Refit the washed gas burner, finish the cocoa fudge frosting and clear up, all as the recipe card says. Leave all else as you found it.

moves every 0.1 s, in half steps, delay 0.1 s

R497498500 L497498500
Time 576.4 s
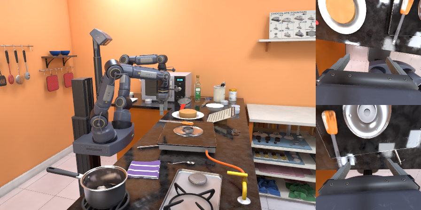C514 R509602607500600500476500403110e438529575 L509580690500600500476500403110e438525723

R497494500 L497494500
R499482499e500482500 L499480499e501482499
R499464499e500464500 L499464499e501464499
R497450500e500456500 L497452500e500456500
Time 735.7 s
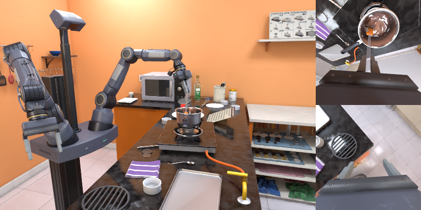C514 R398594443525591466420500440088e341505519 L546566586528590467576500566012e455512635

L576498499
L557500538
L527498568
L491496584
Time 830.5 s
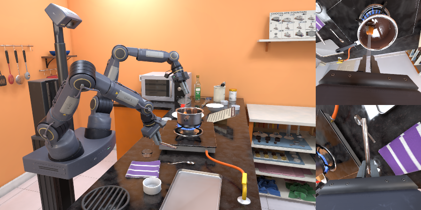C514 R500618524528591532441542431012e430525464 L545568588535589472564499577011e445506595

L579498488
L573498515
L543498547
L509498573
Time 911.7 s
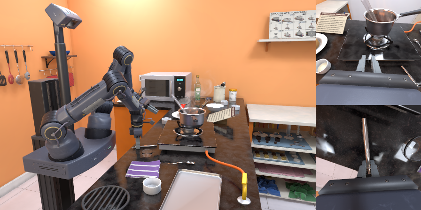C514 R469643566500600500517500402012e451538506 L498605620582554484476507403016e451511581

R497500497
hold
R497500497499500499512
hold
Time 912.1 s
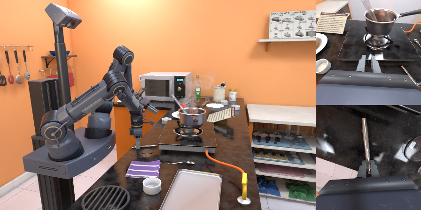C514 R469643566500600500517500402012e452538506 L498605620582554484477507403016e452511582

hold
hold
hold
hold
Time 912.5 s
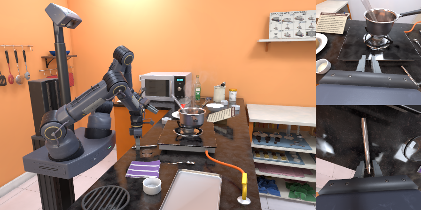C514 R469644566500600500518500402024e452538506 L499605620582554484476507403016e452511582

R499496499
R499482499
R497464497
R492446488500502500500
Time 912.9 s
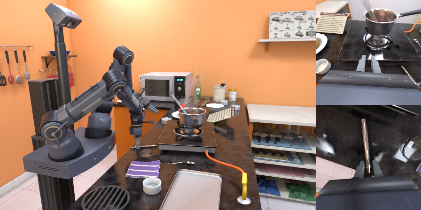C514 R469641566500600500517500402024e451537506 L499605620582554484476507403016e452511582

R486436474499506499500
R476446446496512496500
R466462421494516495500e455452443
R460472404494520495500
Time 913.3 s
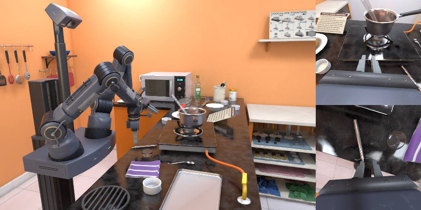C514 R465630558502600498511498401024e445528500 L499605620582554484476507403016e452511582

R458474397494522495500
R458476397493522493500
R457476399493522493500
R457474396491522495500
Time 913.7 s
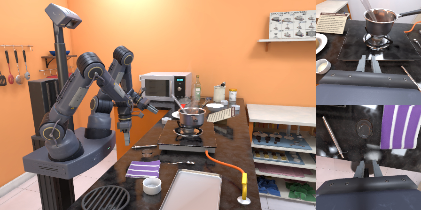C514 R457625536506600493495493400024e432518487 L499605620582554484476507403016e452511581

R457476399491522495500e421468447
R458476397493524493500
R457476399493522493500
R457476399491522495500
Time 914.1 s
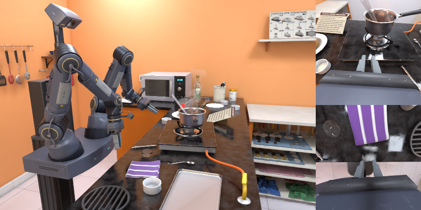C514 R448620515509599486478489403024e413510476 L499604620582554484476507403016e452511581

R457476399493522496500
R457476399493522496500
R457474399493522493500
R457474399493522493500
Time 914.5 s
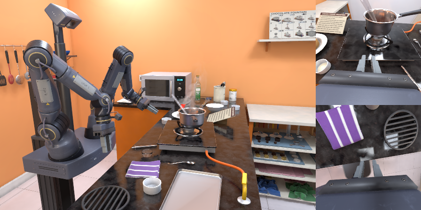C514 R439615493510597480462485409024e389506470 L498604620582554484476507403016e452511581

R457474399491522495500
R458476400491522495500
R458476400491522495500
R457474399491522492500
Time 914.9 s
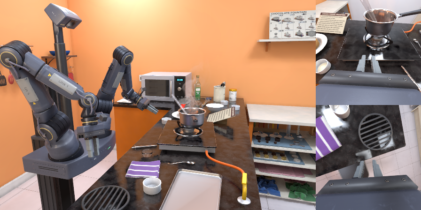C514 R430610471511596473447483417024e365505475 L498604620582554484476507403016e452511581

R458474397491522492500
R458476397491522495500
R458480397491522495500
R458484394491522495500
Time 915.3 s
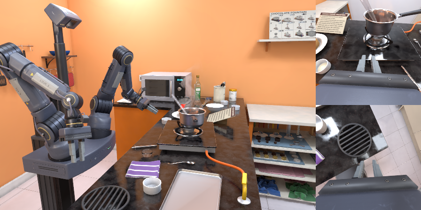C514 R421605450510594467433482428024e352507484 L498604620582554484476507403016e452511581

R457488396491522495500
R457494393491522495500
R457498393490522493500
R458504394490522493500
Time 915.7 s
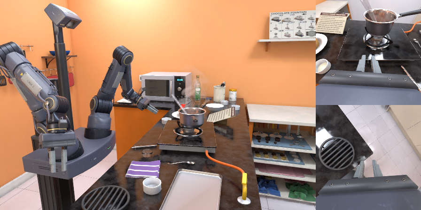C514 R412603428508591460422481440024e352506487 L498604620582554484476507403016e452511581

R457506393491524495500
R457508396491522495500
R457510396493522493500
R457510396493522493500
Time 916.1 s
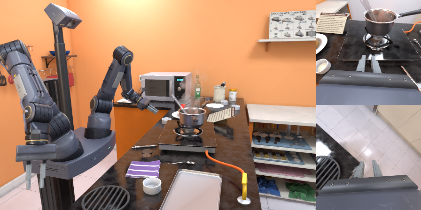C514 R402605406506589454412482455024e360504483 L498604620582554484476507403016e452511581

R457510396491522495500
R455510395491522495500
R455510392491522495500
R457510393490522493500
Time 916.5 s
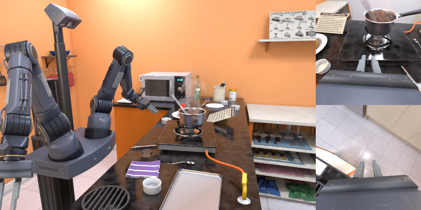C514 R393607384501586449405485471024e373505472 L498604620582554484476507403016e452511581

R457510396490522493500
R455510397493522493500
R457512399493522493500
R455512397493522493500
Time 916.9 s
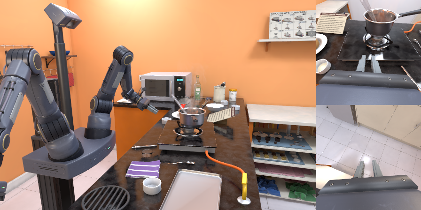C514 R383610362497583445401488488024e382511458 L498604620582554484476507403016e452511581

R457512399493522493500
R457510399493522493500
R457510399491522495500
R458512400491522495500
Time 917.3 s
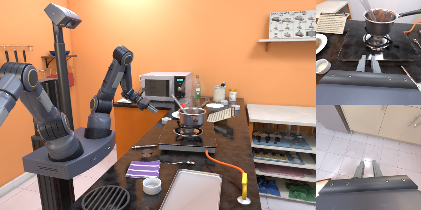C514 R373612340491581442400492505024e385522443 L498604619582554484476507403016e452511581

R458512400493522493500
R458510400491522492500
R460510407493520493500
R471508431493514496500
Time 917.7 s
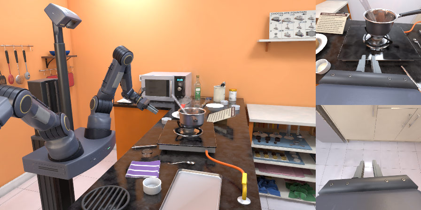C514 R364615318485578439402498522024e385539428 L498604619582554484476507403016e452511581

R482504454494510497500
R492498479
R497498494
hold
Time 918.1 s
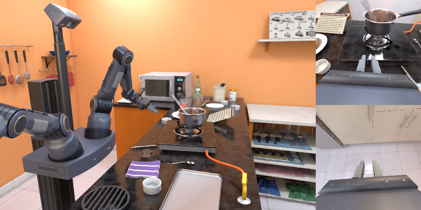C514 R360616310482577438404500528024e383553421 L498604619582554484476507403016e452511582

hold
hold
hold
R500498506
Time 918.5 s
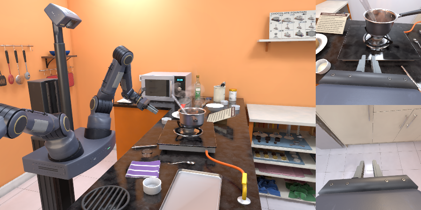C514 R360616310482577438404500528024e383553421 L498604619582554484476507403016e452511581

hold
R500496506
hold
hold
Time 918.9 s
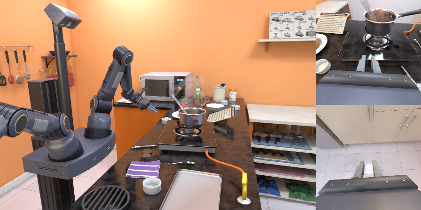C514 R361616310482577438404500528024e383552422 L498604619582554484476507403016e452511581

hold
B496500504
B486500513
B475500522
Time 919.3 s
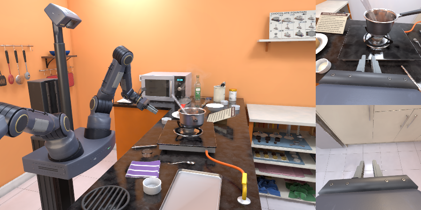C514 R362616310483577438404500527024e383552422 L497604621582555485477507403016e451511582

R493496505 B474500522
B484501514
B495501508
B501500511
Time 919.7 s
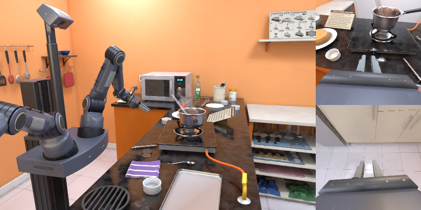C514 R365616313486577437402500522024e381552425 L484604630583554489482507402016e441511589

B501500520
B499501530
B497501539
B497501548
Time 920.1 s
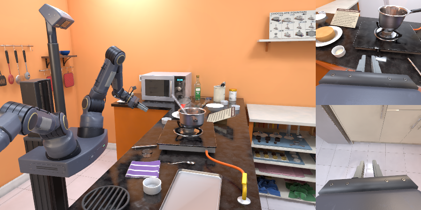C514 R383616312490577437401500515024e389552426 L480604637584554495489507401016e439511592

B498502554
B498502561
B497502568
B496502574
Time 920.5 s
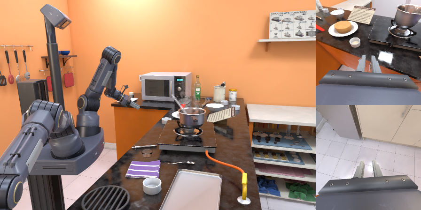C514 R423616318501577436400500498024e408552431 L463604655583554509506507400016e431511603

B496502577
B496502580
B496502581
B496502583
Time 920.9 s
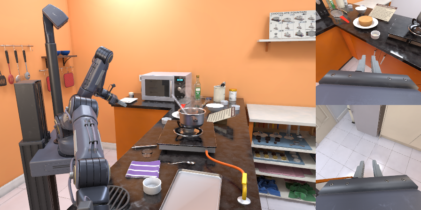C514 R475616337516577438403500475024e434552443 L436604674579554528529507405016e417511616

B496502582
B496502581
B497502578
B497502576
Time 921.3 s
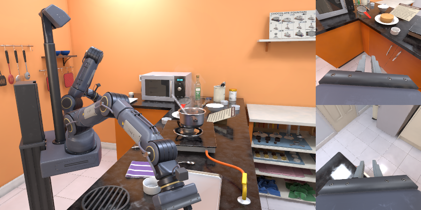C514 R523616369530577443412500452024e458552462 L405604686570554546551507414016e400511626

B497502570
B497502564
B497502557
B498501548
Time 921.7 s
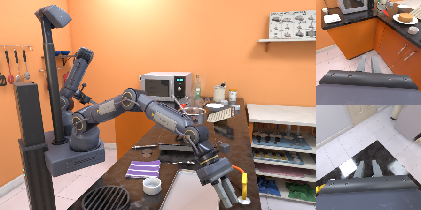C514 R556616405541577451424500436024e475552483 L376604691559554560567507426016e383511631

B498501541
B498501534
B499501523
B500500514
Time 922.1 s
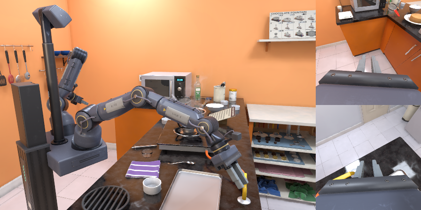C514 R572616427546577456431500427024e482553497 L360604691552554566575507435016e373511632

B501499508
B503493512
B506486521
B507484524
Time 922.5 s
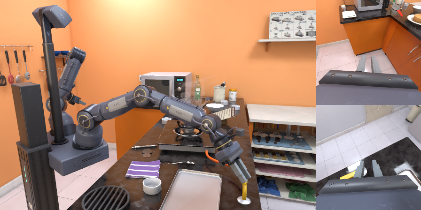C514 R578615434548577458434500425024e486553501 L356604690549554568578507438016e371511632

B505490515
hold
hold
hold
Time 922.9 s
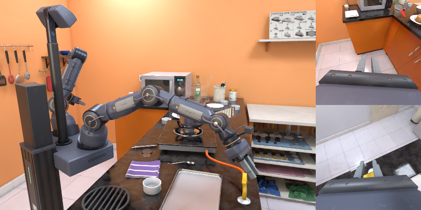C514 R587616441550577459437500422024e493552505 L356604688547554570580507441016e372511631

hold
hold
hold
hold
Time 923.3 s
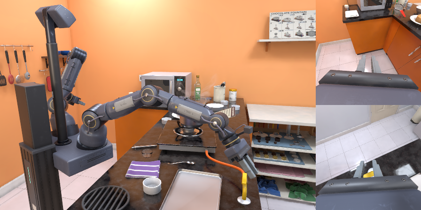C514 R587616441550577459437500422024e493553505 L356604688547554570580507440016e372511631

hold
hold
R502514504500500500476
R505532510500498500500
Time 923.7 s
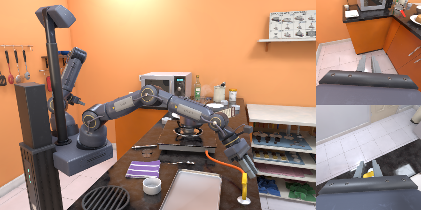C514 R587616441550577459437500422024e493552505 L356604688547554570580507440016e372511631

R504546514
R497548516
R478532515
R460510515
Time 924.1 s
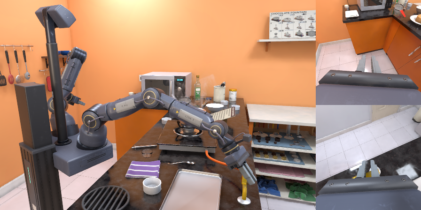C514 R587626444550577460438500422006e494556506 L356604688547554570580507440016e372511631

R447502522
R431506529
R427514536505500507500
R437528543
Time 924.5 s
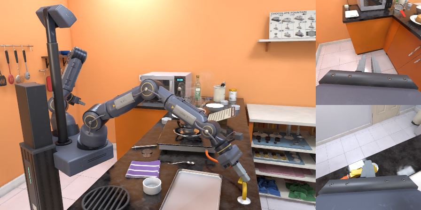C514 R581624446554573458438500421000e491546509 L356604688547554570580507441016e372511631

R449534553
R458536567
R470536572
R479536570
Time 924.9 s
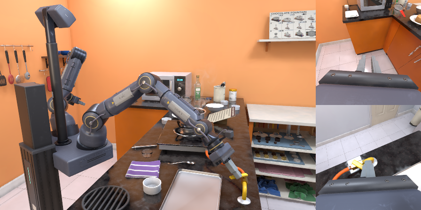C514 R576623450554572456437500422000e489540514 L356604688547554570580507440016e372511631

R485536562
hold
hold
hold
